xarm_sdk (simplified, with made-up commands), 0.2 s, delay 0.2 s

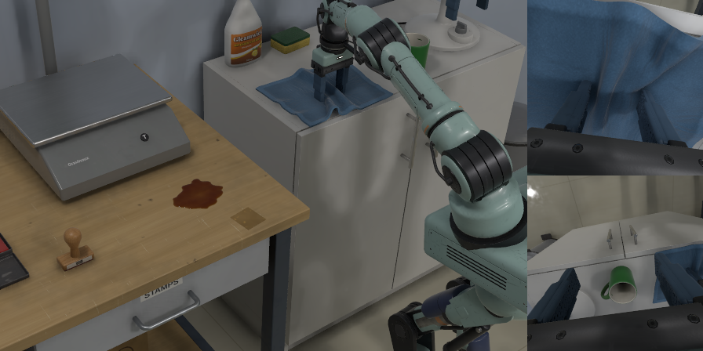R 338 -216 1048, 0 0 -100, 0 100 0, 94. L 517 32 816, 0 0 -100, 0 100 0, 59. Camera -879 1295 1941, 64 -49 -60, -59 -81 3
right.set_servo_cartesian([338.1, -215.6, 1048.1, 180.0, 0.0, -180.0])
right.set_gripper_position(850)
left.set_servo_cartesian([516.6, 32.1, 815.6, -179.8, 0.2, -179.9])
left.set_gripper_position(531)

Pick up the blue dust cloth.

right.set_servo_cartesian([338.4, -215.6, 1048.1, 180.0, 0.0, -180.0])
left.set_servo_cartesian([512.7, 32.1, 812.4, -179.8, -0.1, -179.9])
left.set_gripper_position(352)
